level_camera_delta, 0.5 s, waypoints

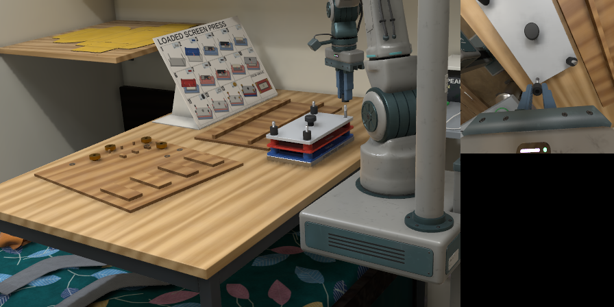R 267 490 1829, 0 100 0, -46 0 89, 19. Base. Camera 1461, -2 33 94, 100 7 0

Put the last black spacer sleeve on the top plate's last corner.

R500529500500500500482 B500500500
